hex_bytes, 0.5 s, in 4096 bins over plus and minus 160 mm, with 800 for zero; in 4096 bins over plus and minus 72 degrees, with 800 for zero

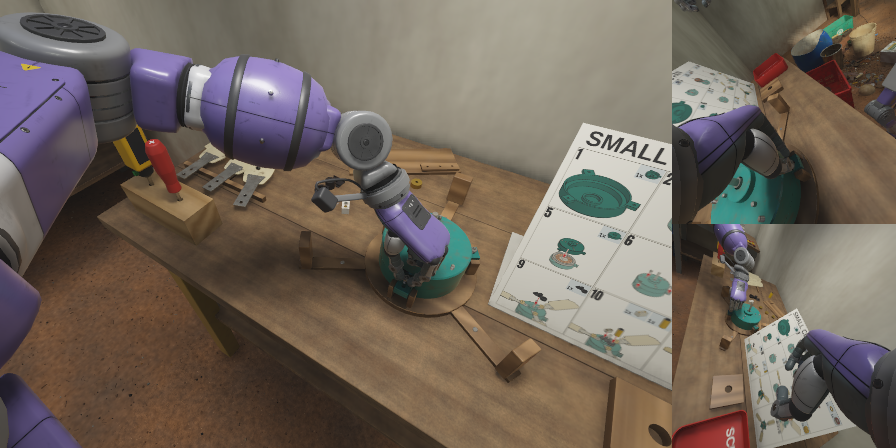R 478 170 55, 0 100 0, -34 0 94, 16, tips 17 25 106, 17 69 108, 6 44 74, -10 40 66. L 107 414 278, 0 100 0, -85 0 53, 0, tips 15 -37 124, 16 -57 126, 7 -44 68, -10 -41 60. Base. Head 32 47. Camera 491, 0 73 68, 100 0 0

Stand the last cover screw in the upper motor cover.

800800800800800800D528008008008008008008008008008008008008127FC84D800800800FFF8008108097F77E88067FA806831800806826800800800800800
